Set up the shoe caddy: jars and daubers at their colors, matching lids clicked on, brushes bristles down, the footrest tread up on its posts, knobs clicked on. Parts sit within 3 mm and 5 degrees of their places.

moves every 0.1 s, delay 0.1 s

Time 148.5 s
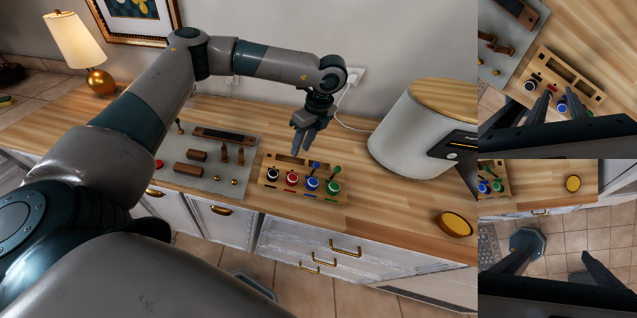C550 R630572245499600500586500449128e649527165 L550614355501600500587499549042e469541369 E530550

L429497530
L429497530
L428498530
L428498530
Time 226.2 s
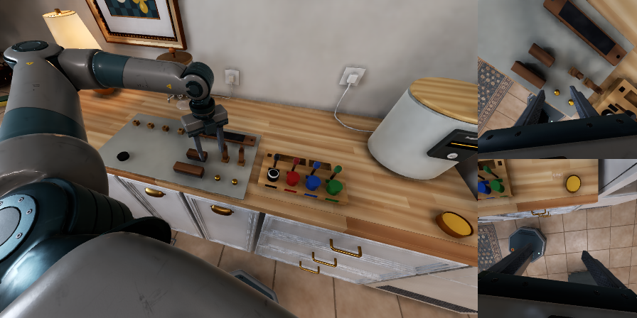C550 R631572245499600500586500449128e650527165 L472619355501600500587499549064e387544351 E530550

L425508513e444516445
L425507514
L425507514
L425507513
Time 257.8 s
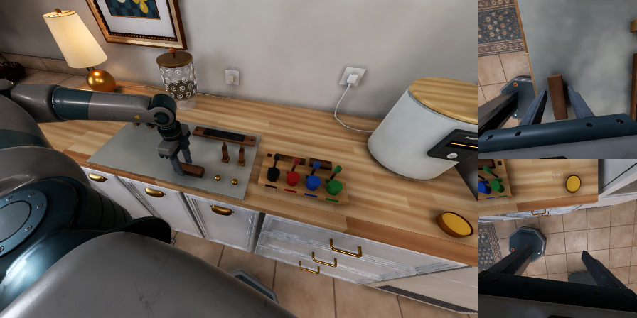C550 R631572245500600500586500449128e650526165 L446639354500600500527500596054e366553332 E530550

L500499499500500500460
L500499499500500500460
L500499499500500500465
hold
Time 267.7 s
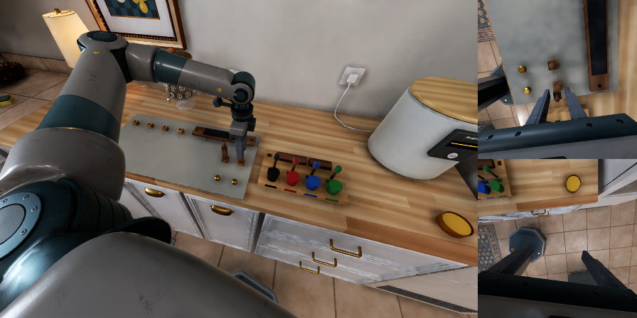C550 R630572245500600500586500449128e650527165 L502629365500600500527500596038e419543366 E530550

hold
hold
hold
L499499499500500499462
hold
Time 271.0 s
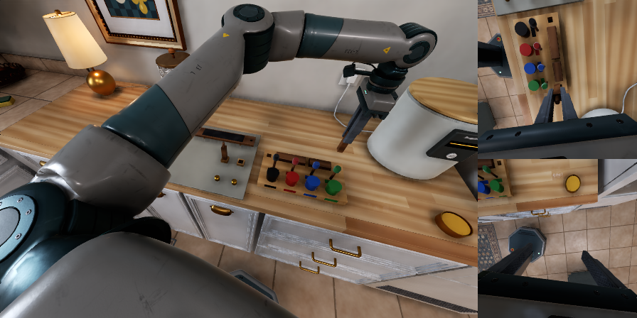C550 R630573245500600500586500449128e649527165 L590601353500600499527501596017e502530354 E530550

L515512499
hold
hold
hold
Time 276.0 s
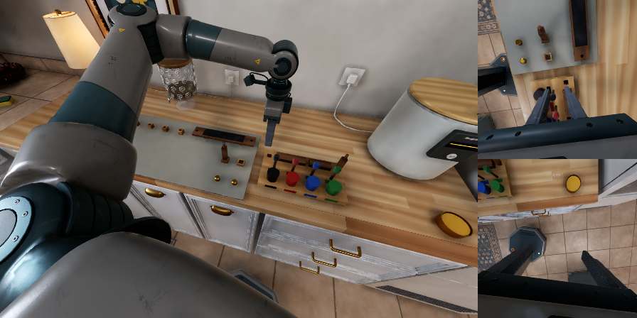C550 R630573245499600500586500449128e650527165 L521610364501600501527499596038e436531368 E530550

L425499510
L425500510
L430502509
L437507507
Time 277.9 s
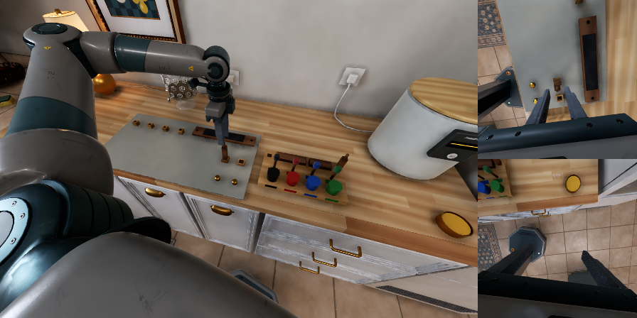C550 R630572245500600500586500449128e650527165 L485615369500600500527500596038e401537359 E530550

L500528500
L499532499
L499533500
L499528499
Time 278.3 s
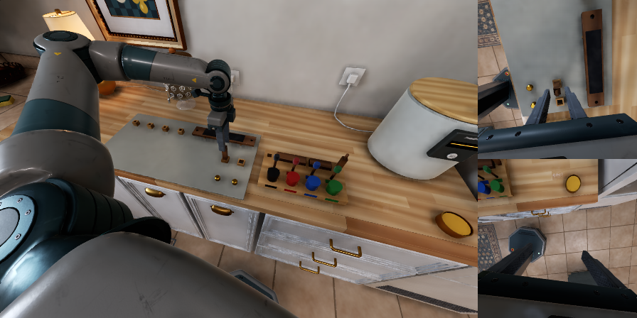C550 R630572245500600500586500449128e650527165 L485626369500600500527500596038e402542360 E530550

L499522499
L499513499
hold
L499501499500501500500
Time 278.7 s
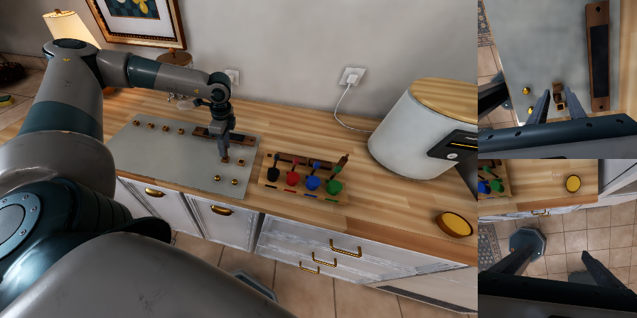C550 R630572245500600500586500449128e650527165 L485631369500600500527500596038e402545360 E530550

hold
hold
hold
L500499500500500500462
hold
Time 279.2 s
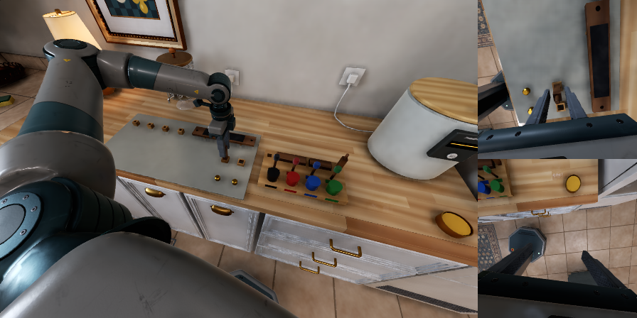C550 R630572245500600500586500449128e650527165 L485632369500600500528500596038e402545360 E530550

hold
L499500499
L499496499
L499490499e501494500
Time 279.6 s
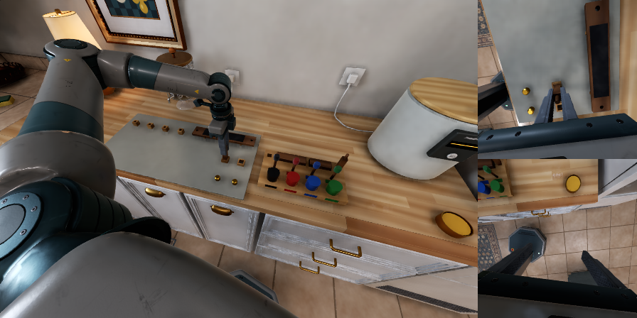C550 R630572245500600500586500449128e650527165 L485631370500600500528500596017e403545360 E530550

L501479499e502488500
L503468499
L512459500
L525454500
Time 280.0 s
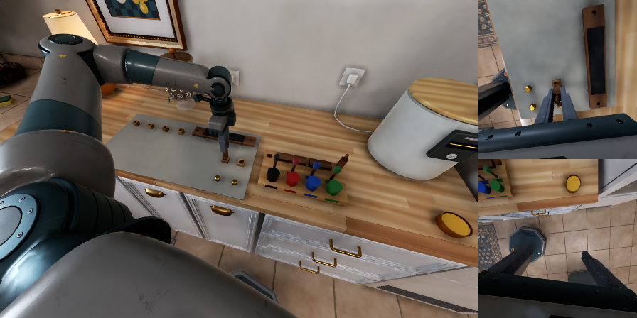C550 R630573245500600500586500449128e650527165 L486626370500600500528500596017e403543360 E530550

L539454501
L550458501500499500500e549474515
L557462501
L559466501
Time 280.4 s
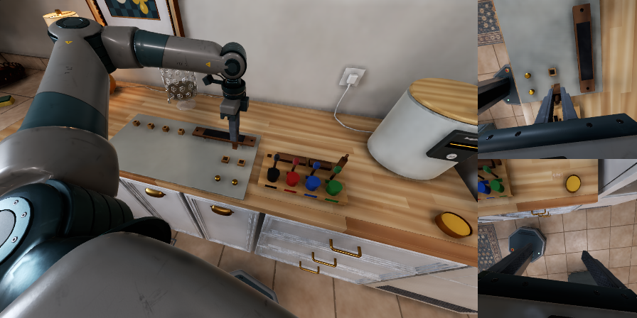C550 R631573245500600499586500449128e650527165 L498612370500600500527500596017e411536363 E530550

L561470501
L562475501
L559483501
L553491501
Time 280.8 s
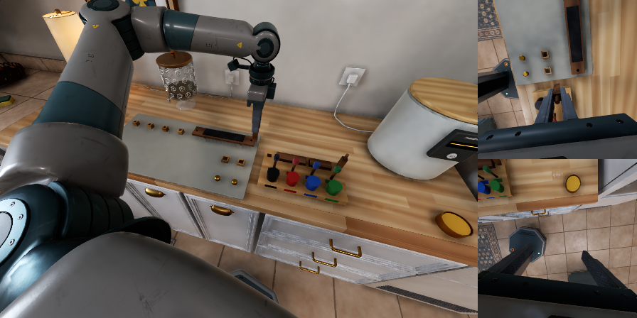C550 R630572245500600500586500449128e650527165 L517602371500600500527500596017e430529367 E530550

L541500501e543497503
L527508501
L513511500
L504509500
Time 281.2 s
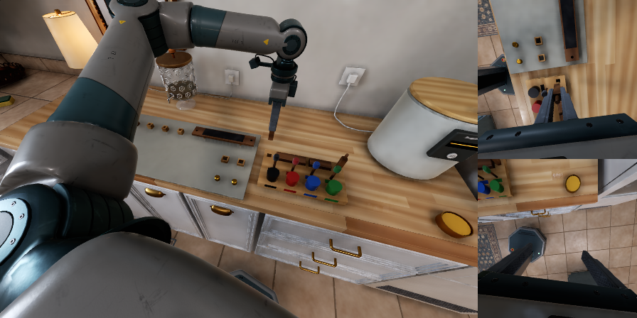C550 R630572245500600500586500449128e649527165 L531603371500600500527500596017e446527368 E530550

hold
hold
hold
hold
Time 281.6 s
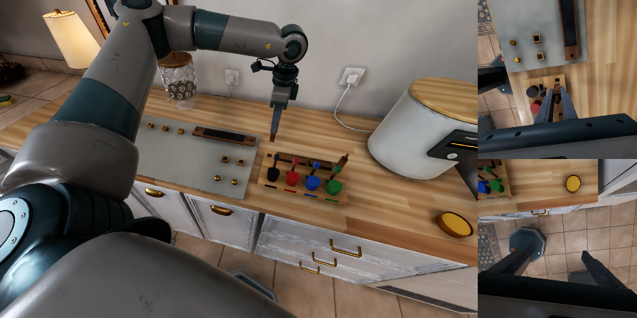C550 R630572245500600500586500449128e650527165 L531604371500600500527500596017e446528368 E530550

hold
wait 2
L499507499
L499517499
L499532499
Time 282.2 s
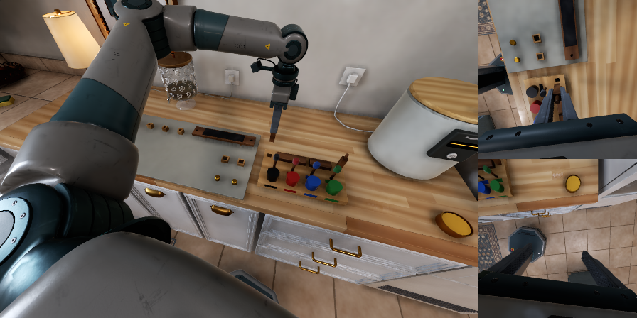C550 R630572245500600500586500449128e650527165 L531604371500600500527500596017e446528369 E530550

L499543499
L499548499
L499547499
L499539500
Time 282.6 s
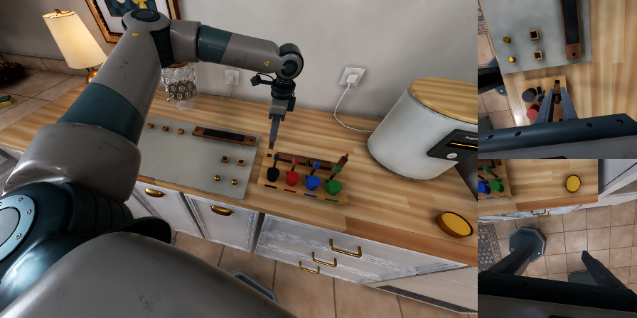C550 R630572245500600500586500449128e650527165 L531616371500600500527500596017e447535370 E530550

L498531499e505515502
L498524499
L498519499
hold
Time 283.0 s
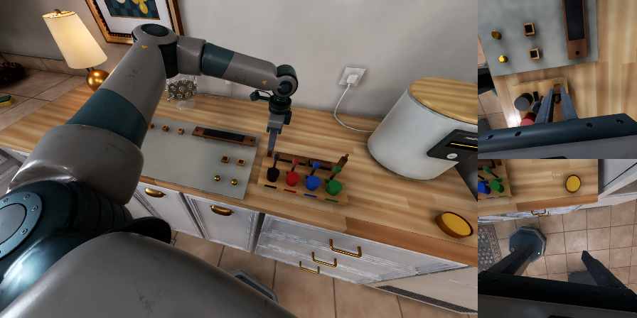C550 R630573245500600500586500449128e650527165 L532628371500600500527500596017e448541371 E530550

L499506500
hold
hold
hold
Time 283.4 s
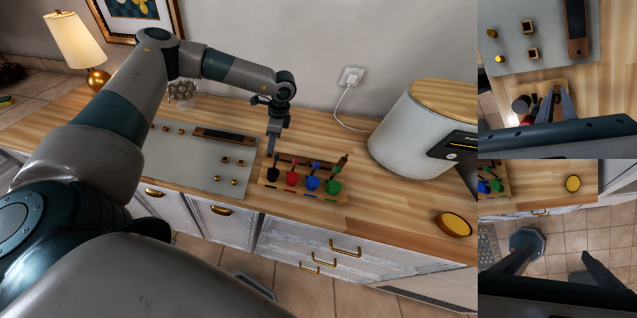C550 R630573245500600500586500449128e650527165 L532631371500600500527500596017e449542371 E530550

hold
L498501500500500500515
hold
hold
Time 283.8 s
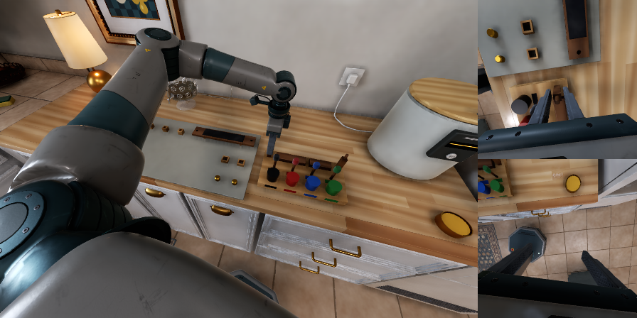C550 R630573245500600500586500449128e650527165 L532631371500600500527500596032e449542371 E530550

L499499499
L499495499
L499488499
L499477499
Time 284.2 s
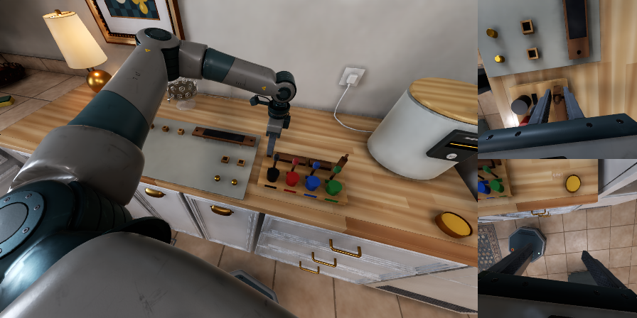C550 R630573245500600500586500449128e650527165 L532631371500600500527500596032e449542371 E530550

L499465500
L497458501
L493457503
L484467508
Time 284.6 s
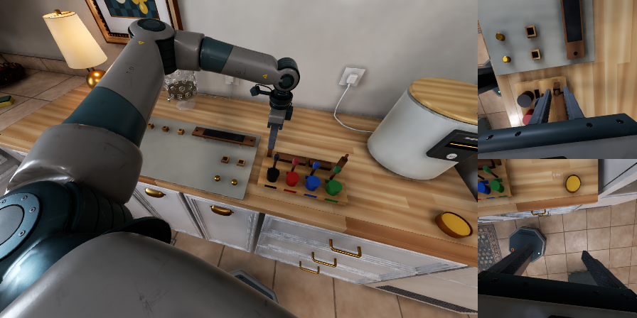C550 R630573245500600500586500449128e650527165 L531621371500600500527500596032e448538370 E530550

L474479516
L462494524e466498497
L452505531
L445513534
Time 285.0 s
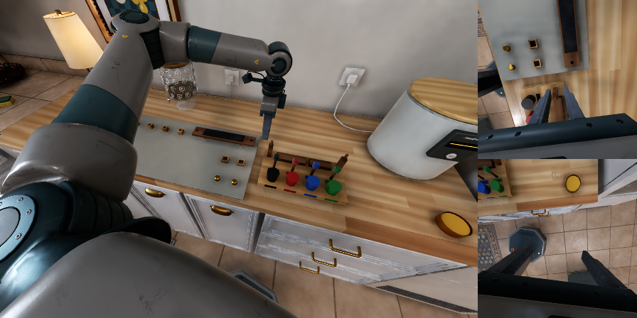C550 R630573245499600500586500449128e649527165 L524614376500600500527500596032e441534370 E530550

L442517536
L441520536
L441522537
L442523537e462513491
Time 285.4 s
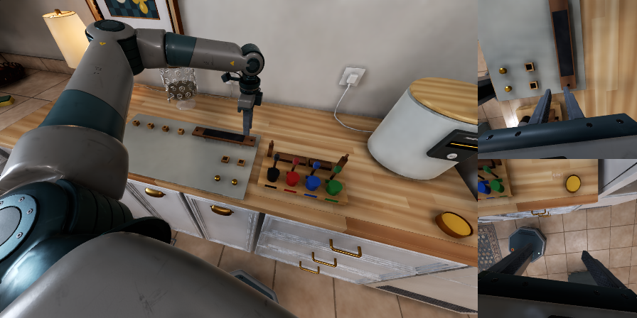C550 R630572245500600500586500449128e650527165 L506620388500600500527500596032e426538368 E530550

L443525536
L448525533
L454526528
L466525521
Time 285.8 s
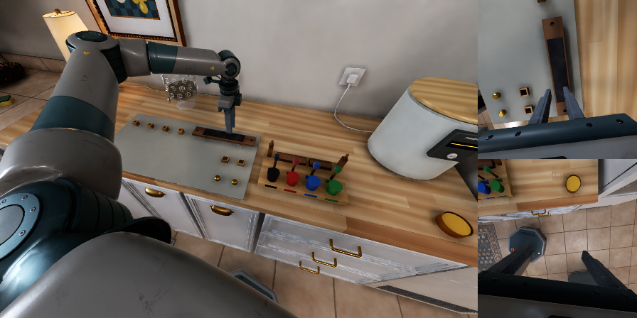C550 R630572245500600500586500449128e650527165 L489628399500600499527500596032e414542365 E530550

L478522513
L488516506
L495510502
hold
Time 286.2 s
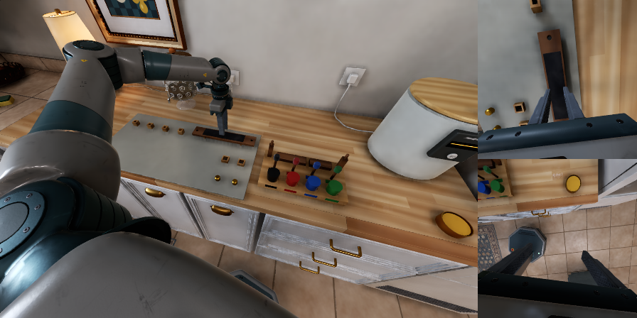C550 R630572245500600500586500449128e650527165 L482635404500600500527500596032e410546363 E530550

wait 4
L500499499
hold
hold
L500499499500500500540
L500499499500500500540
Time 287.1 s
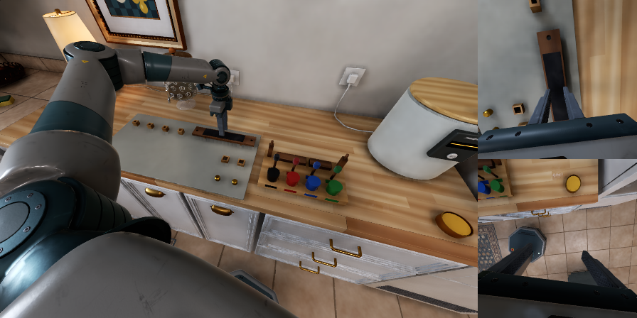C550 R630572245500600500586500449128e650527165 L482635404500600500527500596032e410547363 E530550

L500499499500500500526
hold
hold
hold
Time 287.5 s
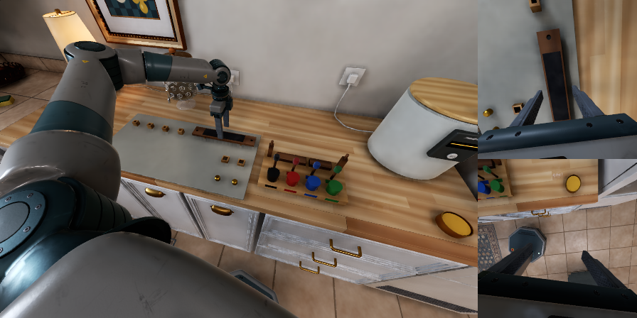C550 R630572245500600500586500449128e650527165 L482635404500600500527500596076e410547363 E530550

L499499499
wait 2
L498504499
L498509499
L498516499
L498520499
L499520499
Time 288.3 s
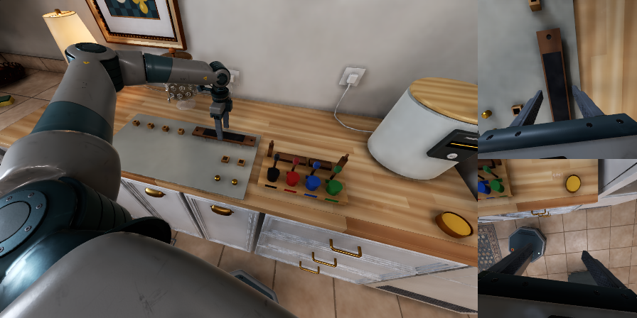C550 R630572245500600500586500449128e650527165 L482639404500600500527500596076e410549364 E530550

L499516499
hold
hold
hold
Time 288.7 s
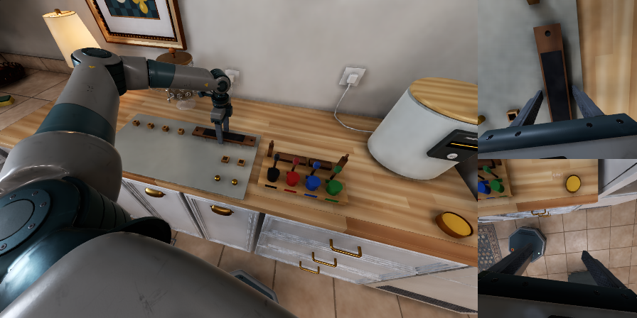C550 R630572245500600500586500449128e650527165 L481644404500600500527500596076e410551364 E530550

hold
L500500499500500499460
L500500499500500499460
L499499499500500500460
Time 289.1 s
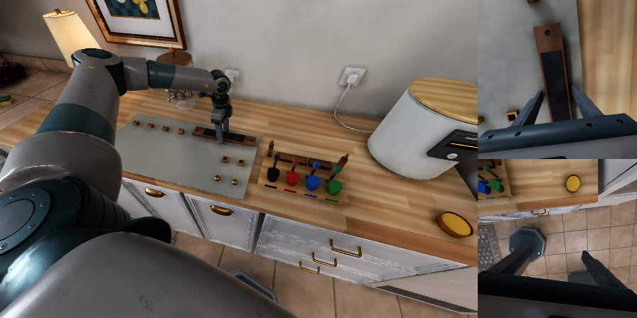C550 R630572245500600500586500449128e650527165 L482644404500600500527500596058e410551364 E530550

L499499499500500500490
L499495499500500500490
L499487499500500500490
L500474499e499486499
L500459500
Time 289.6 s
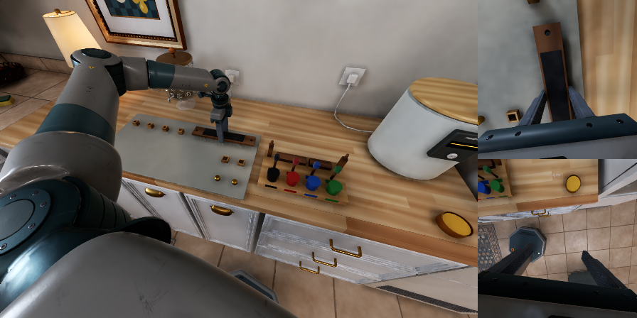C550 R630572245500600500586500449128e650527165 L481643404500600500527500596055e410551364 E530550

L500446499
L499438499
L501439498
L504446497500500500500
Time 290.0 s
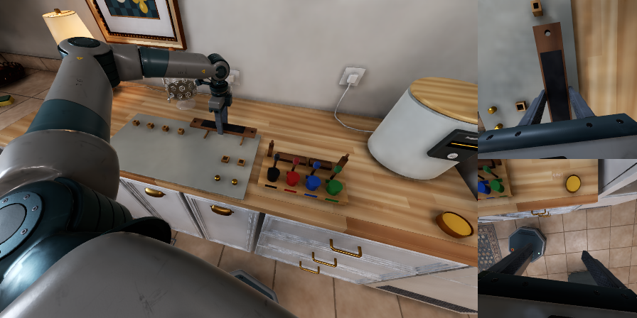C550 R630572245500600500586500449128e650527165 L482628404500600500527500596055e408544363 E530550

L514458492
L528468485e520483506
L544478477e532484510
L556485471
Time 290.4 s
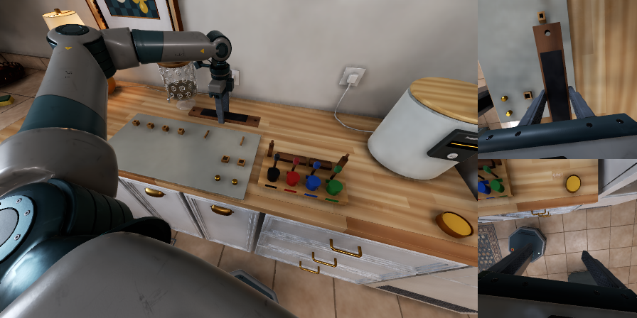C550 R631572245500600500586500449128e650527165 L485614402501600500527500596055e410538363 E530550

L563491467
L567494465
L567496464
L568497464e560493510
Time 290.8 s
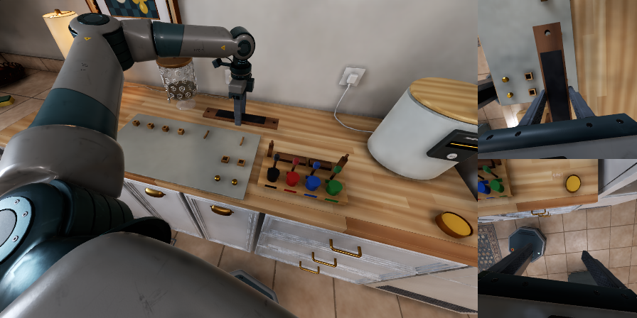C550 R630573245500600499586500449128e650527165 L504610393500600500526500596055e423534366 E530550

L567496464e562491507
L567496465
L567496465
L567496465
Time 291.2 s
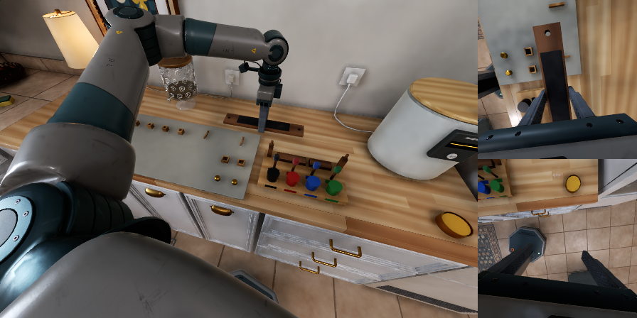C550 R630573245500600499586500449128e650527165 L525610382500600500527500596055e442532369 E530550

L567497465
L567497465
L563500466e566500490
L557504469e560503489
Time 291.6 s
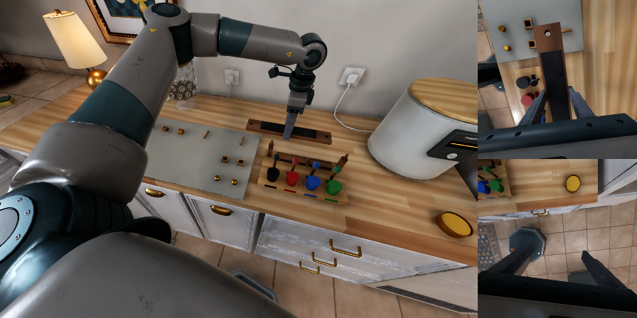C550 R630572245500600500586500449128e649527165 L547609371500600500527500596055e462531368 E530550

L544509476e548505490
L529513484
L514512492
hold
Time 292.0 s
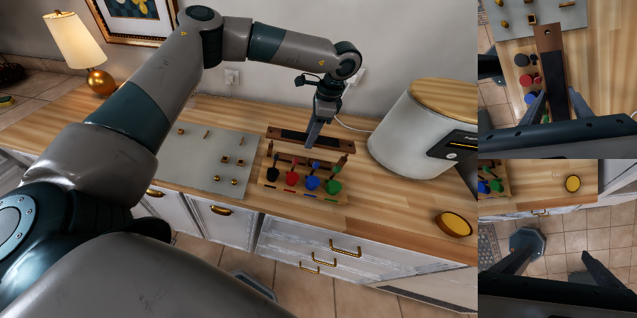C550 R630573245500600500586500449128e649527165 L563612363500600500527500596055e478532365 E530550

L500503499
hold
hold
hold
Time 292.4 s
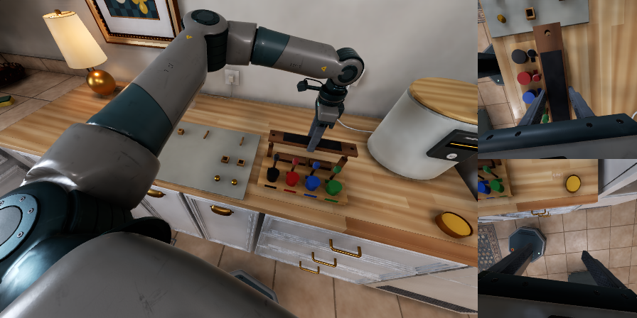C550 R630573245500600500586500449128e649527165 L565614362500600500527500596055e480533365 E530550

hold
hold
hold
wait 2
L497498500
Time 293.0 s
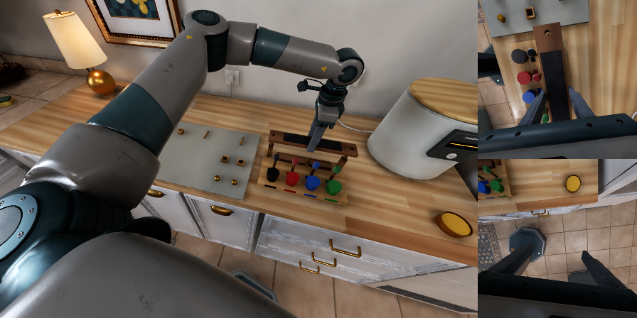C550 R630573245500600500586500449128e649527165 L565614362500600500527500596055e480533365 E530550

hold
hold
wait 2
L498506499
L498513499
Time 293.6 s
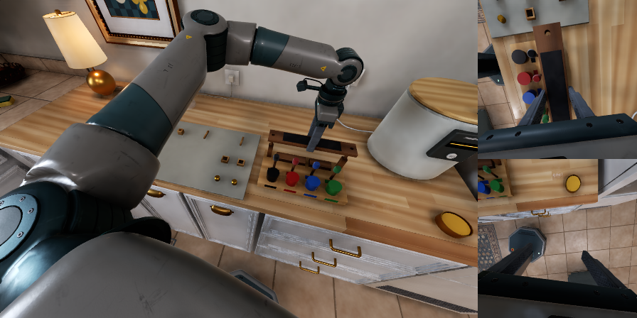C550 R630573245500600500586500449128e649527165 L564614362500600500527500596055e479533365 E530550

L497520499
L498521500
L498520500500500500500
L498518499
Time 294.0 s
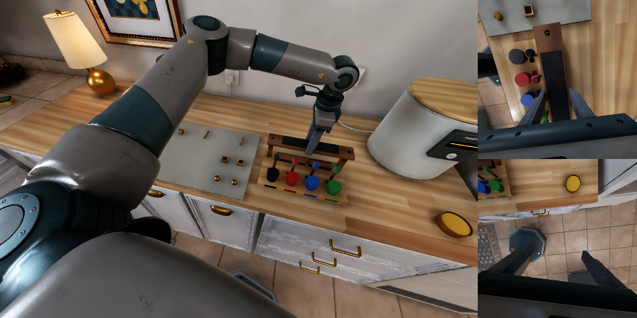C550 R630573245500600500586500449128e649527165 L564619362500600500527500596055e480536365 E530550

L498512499
hold
hold
L498500500
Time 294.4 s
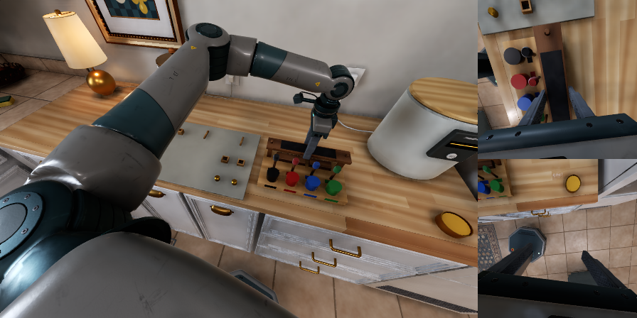C550 R630573245500600500586500449128e649527165 L564624362500600500527500596055e480539366 E530550

hold
hold
L499500500500500500515
hold
L499500499
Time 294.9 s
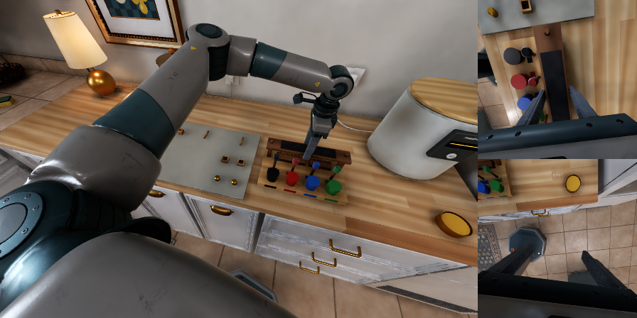C550 R630573245500600500586500449128e649527165 L564624362500600500527500596070e480539366 E530550

hold
L498495499
L498488500
L496479499
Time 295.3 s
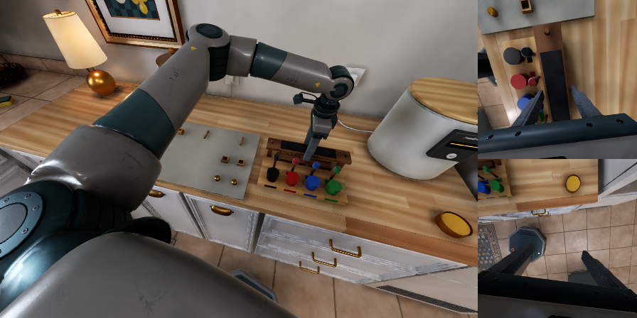C550 R630573245500600500586500449128e649527165 L564624362500600500527500596070e480539366 E530550

L493473498
L483472494
L468476490
L452484485
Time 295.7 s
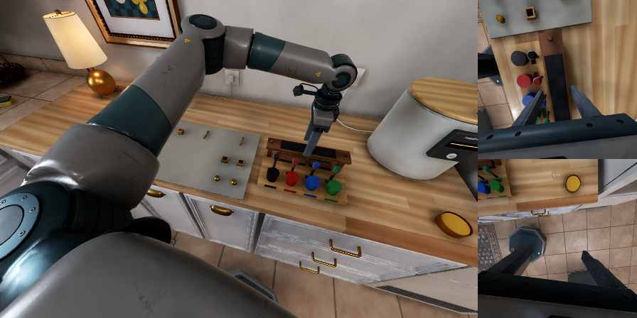C550 R630573245499600500586500449128e649527165 L561616361500600500527500596070e478535366 E530550

L440491482e448489508
L433499479e443493507
L430503478e442496505
L429508478e441500503
